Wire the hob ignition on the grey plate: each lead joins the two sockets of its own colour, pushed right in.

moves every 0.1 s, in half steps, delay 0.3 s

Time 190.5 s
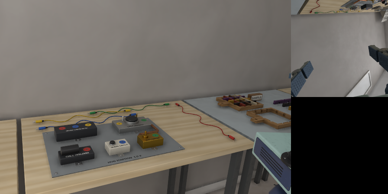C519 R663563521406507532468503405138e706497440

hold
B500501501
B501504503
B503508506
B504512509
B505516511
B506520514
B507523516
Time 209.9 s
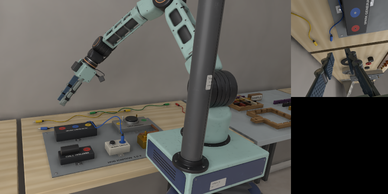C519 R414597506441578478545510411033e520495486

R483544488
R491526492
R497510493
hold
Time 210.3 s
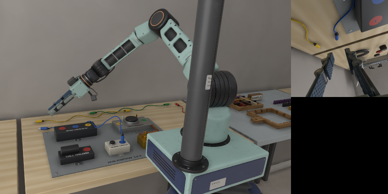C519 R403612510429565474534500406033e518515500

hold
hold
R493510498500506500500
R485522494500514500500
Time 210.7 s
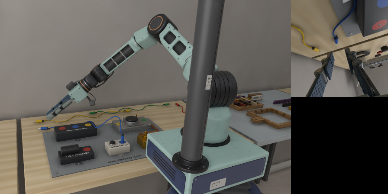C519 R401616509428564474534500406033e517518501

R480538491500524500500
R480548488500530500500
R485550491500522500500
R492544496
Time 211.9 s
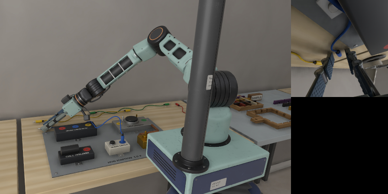C519 R396629507424564489515500401032e517530505

R502510496499498498490
R502510499499500498492
R502510499500500497494
R502510499500500497494
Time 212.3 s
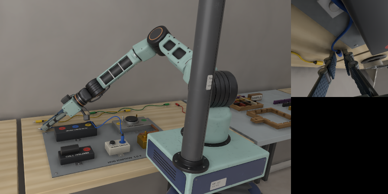C519 R396629507424564489515500401016e517530505

R502510499499500498494
hold
R502508499
R502502499
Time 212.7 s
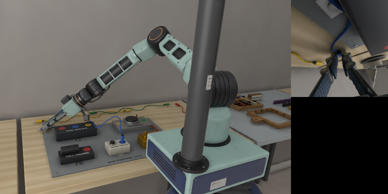C519 R396629507424564489515500401012e517530505

R502490499502498496500
R504460499512488493500
R505430496524476488500
R511418494538466480500e449380410
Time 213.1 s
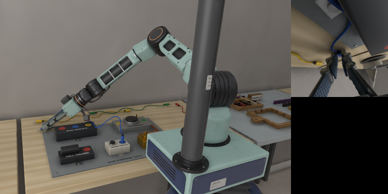C519 R396629507424564489515500401011e517530505

R512420493547458475500e445386393
R518426493551454471500e450402389
R521432491551452471500e460420393
R527442489551452471500e472436402
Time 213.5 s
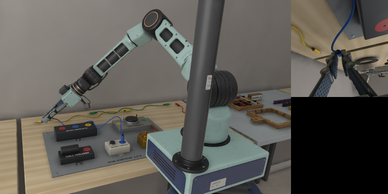C519 R398617506431572489531515406011e510512494

R531448488554452472500
R537458486554452472500
R542466482553452473500
R547476482551452471500
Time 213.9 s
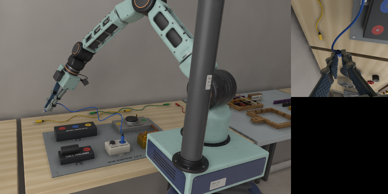C519 R402603504450586498565536433011e502494472

R553484483551454471500
R556492481554452472500
R561500480553452473500
R558514479547458475500
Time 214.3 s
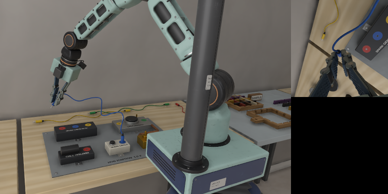C519 R412595500464592519589539477011e502484454

R553526483542464476500e484500413
R547538485539466479500e469516404
R538552487533470481500
R525552490526478487500
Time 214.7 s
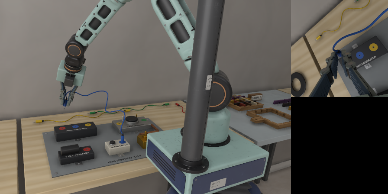C519 R424596496471586541595522521011e502478435

R512534496515488493500
R503514497
R504506502
hold
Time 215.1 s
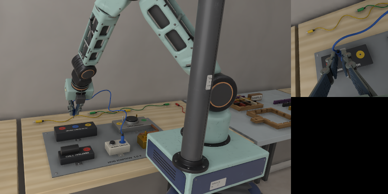C519 R432606494471578555589502545011e493486412

hold
hold
hold
hold
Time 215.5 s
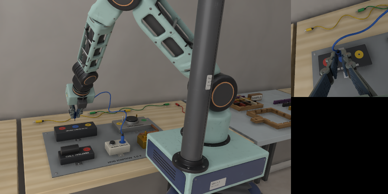C519 R433608494471577556589500546011e490490407

R500504500
R502508499
R502512499502500499500
R503514500
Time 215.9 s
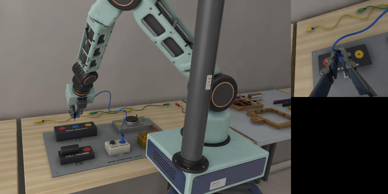C519 R433608494471577556589500546011e490489407

R501514502
R501514502
R500516500
R499516498502500499500
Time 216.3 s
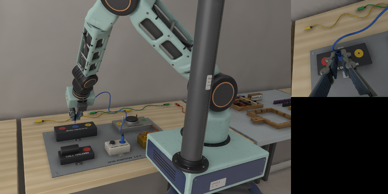C519 R433611494471577557589499546011e488492405

R500516500
R500516500
R500516500
R500518500
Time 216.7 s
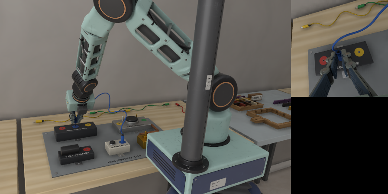C519 R433614493472577557589499546011e485496403

hold
hold
hold
R500514500
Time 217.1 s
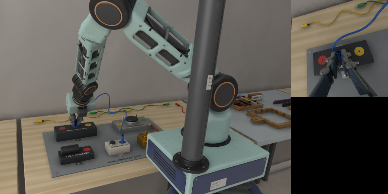C519 R433616493471576558589499546011e483500400

R500520500496500498500
R500524500
R500526500
R500528497
R500530497
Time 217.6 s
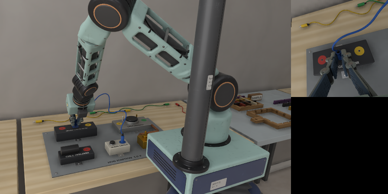C519 R433616493471576558589499546011e483501399

R500532497
R500534497493498495500
R500536497
R500538497
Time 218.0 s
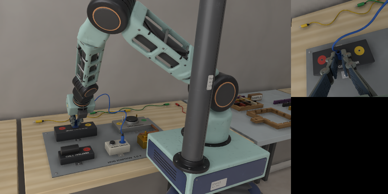C519 R434617493471576559589499545011e482502398

R502538496
R502538496
hold
hold
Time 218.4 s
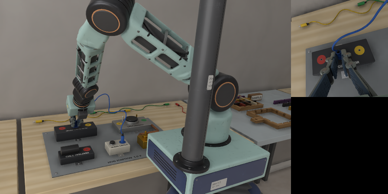C519 R434618493471576558589499546011e481503397

R500526497
R502516499
R500508500495500497500
R500502500
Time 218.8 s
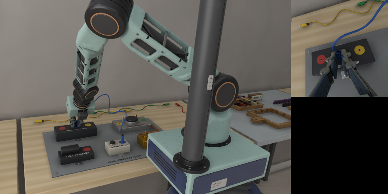C519 R434618493470575559589499545011e481505396

R500500500
hold
hold
R500500500500498500520
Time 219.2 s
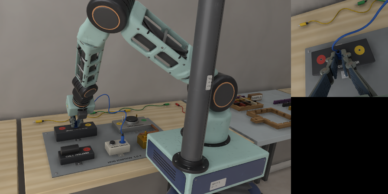C519 R433618494472577558589499545011e482501400

hold
R500500500500500500500
hold
hold
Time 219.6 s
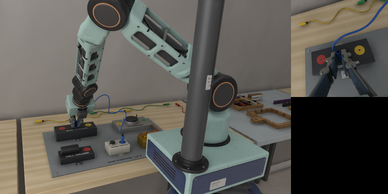C519 R433618494471577557589499546015e482501400

hold
R502498499
R502492496
R505472491
R507448484
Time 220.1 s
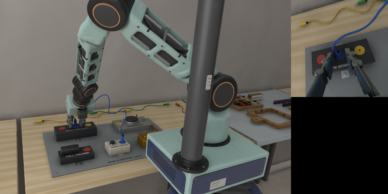C519 R433618494471577557589499546032e482501400

R512430486494506502500
R512422493484514505500
R511414504478518508500e604402627
R512412521472522510500e600428612
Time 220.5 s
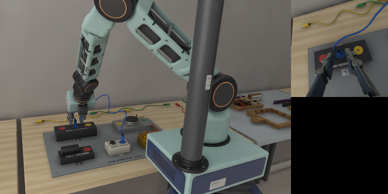C519 R434612492471577557589499546032e488494402

R513414536465526510500e587452592
R516428559460530511500e561474576
R518448580456532515500e534494575
R519466597451536516500
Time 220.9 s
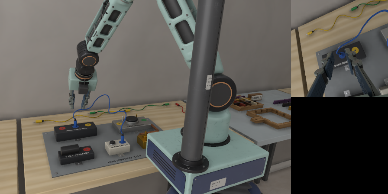C519 R437594492474583549594510534032e508474425

R518480606450538517500
R518492609447540520500
R518500609447542520500
R521506612447542520500
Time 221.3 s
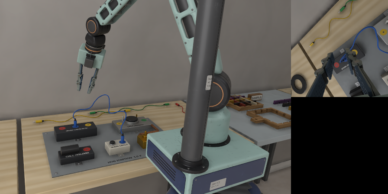C519 R441581508474593526597526504032e517472442

R521514609447542520500
R518522606447542520500
R514532604449542520500
R508552596453540518500
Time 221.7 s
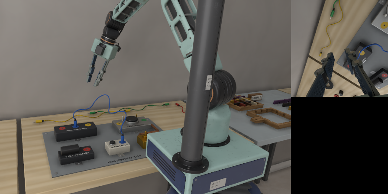C519 R445580531464593497587532463032e514482466

R501574581454536516500
R492592560457534517500
R483606537460532514500
R480600516470526511500
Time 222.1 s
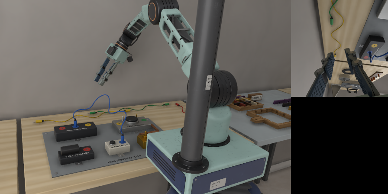C519 R448586554448582475566521428032e516506493

R478586502482518507500
R482560497490510503500
R489534496
R496518498
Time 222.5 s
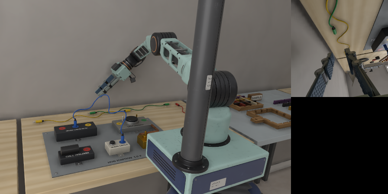C519 R445606563433567466548503412032e520535508

hold
R499502498
hold
hold
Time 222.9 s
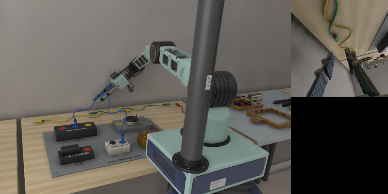C519 R443615563431564466544499410032e519542509

R496512498
R489524496502502499500
R485542494
R485550494501502502500
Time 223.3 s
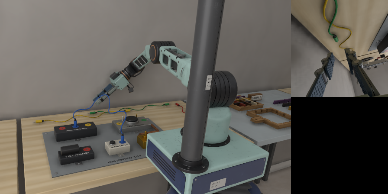C519 R443615563431564466544500410032e519541509

R489552496
R493540498
R497526500
R498516501
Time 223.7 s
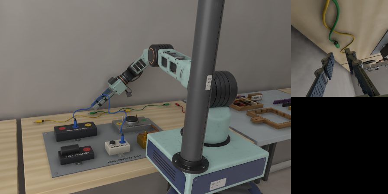C519 R440623562431564468543500410032e518545509

R500510500
hold
hold
R500510500500500497468
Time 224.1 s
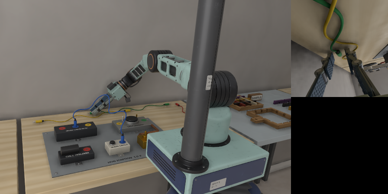C519 R439629561430564468542500409032e517551509

hold
hold
hold
hold
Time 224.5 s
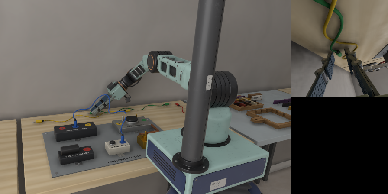C519 R439629561430564467543500410027e517551509

hold
hold
hold
R501504502
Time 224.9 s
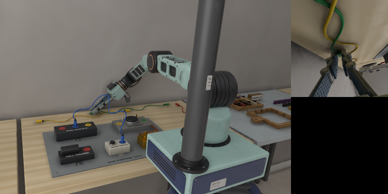C519 R439629561431564467543500410012e517551509

R501498502
R504480499504498499500
R509452495512492498500
R521426491523482494500
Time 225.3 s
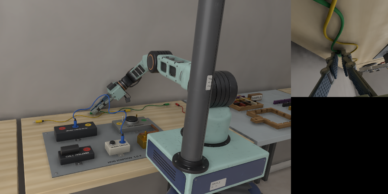C519 R439629561431564467543500409011e517551509

R536414484537470488500e487370464
R548414477546462486500
R557426472550458486500
R566444470552456484500
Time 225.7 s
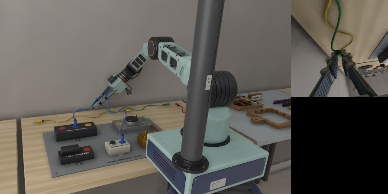C519 R442618560435570470551511415011e517537507

R569460471552456484500
R569470468552456484500
R572478468553456483500
R572484468553456483500
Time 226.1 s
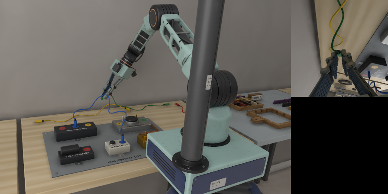C519 R455603554450585483575533443011e517507494

R572490468552458484500
R573494467550458486500
R575496466552456484500
R567500472544462485500
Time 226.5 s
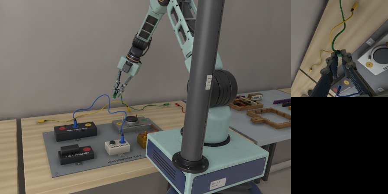C519 R470599547462592506591538486011e522486478

R552504479532474489500
R539506484523480494500
R537506486521482494500
R537506486519482495500
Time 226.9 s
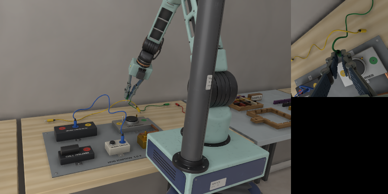C519 R485598540466590529593527525011e533474465

R534512485516484495500
R531514488515488496500
R528516487515488496500
R527514489515488496500
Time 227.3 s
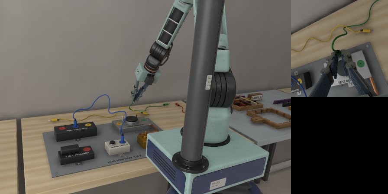C519 R493600537465586538589518541011e545472463

R524512491513488497500
R525514490514488499500
R527520489514488499500
R528534490516488497500e556538535
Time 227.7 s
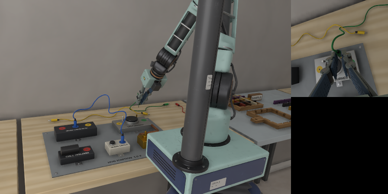C519 R500603534465582544586509551011e560474468

R524542491515488496500e545542541
R513532494e529532530
R507518497e513516516
hold
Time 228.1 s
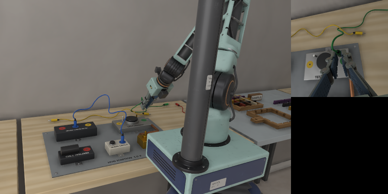C519 R506609532462577550581501559011e574481473

hold
hold
R500504497
R500508497
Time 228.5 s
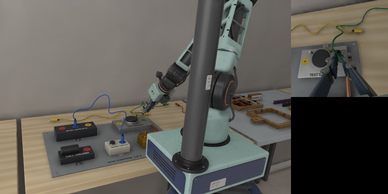C519 R507612532461577551580500560011e578485478

R499512496500500497500
R499516496
R497518497499500498500
R500518500499500498500
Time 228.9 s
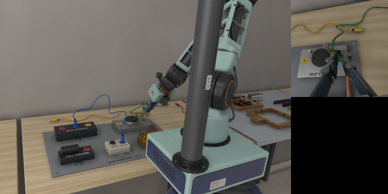C519 R507614531462577551580500560011e578486479

R500518500
R500518500
R500518500
R502518499
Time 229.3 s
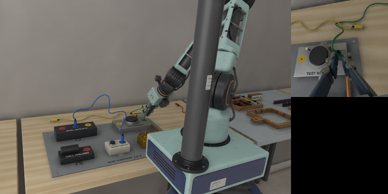C519 R507617531463578551580499560011e577488482

R502516499
hold
hold
hold
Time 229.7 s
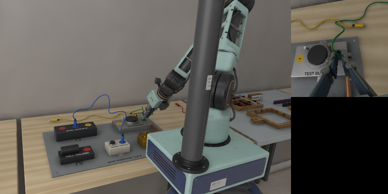C519 R506620531462577552580498560011e578492485

R502514499496500498500
R502518499
R502522499
R503524497
R503526497
